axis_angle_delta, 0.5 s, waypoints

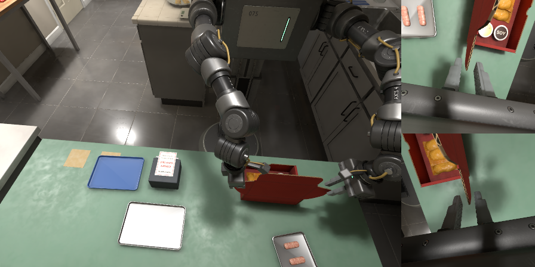R 697 -87 198, -1 26 -97, 100 -1 -1, 22. L 699 224 198, -1 -26 -97, -100 2 1, 23. Base. Camera 984 -211 866, -58 -3 -81, -7 100 2

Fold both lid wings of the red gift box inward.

right position: -0.1 0.7 -2.2; rotation: -0.23 0.10 0.97 0.1; gripper: 1.6
left position: -0.1 -0.5 -2.1; rotation: -0.54 -0.83 0.14 0.2; gripper: 1.7
base: 0.0 0.0 0.0
